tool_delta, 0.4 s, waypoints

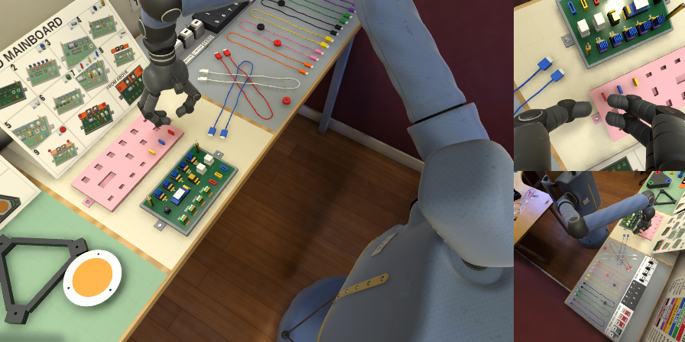R -202 809 654, -1 98 -18, -87 -10 -49, 21, tips 0 -22 159, 15 21 160, -15 21 160. Base. Camera 1618, 2 85 52, 100 -3 0

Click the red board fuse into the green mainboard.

R501501507514493409501t500500500i500500500m500500500 B500500500
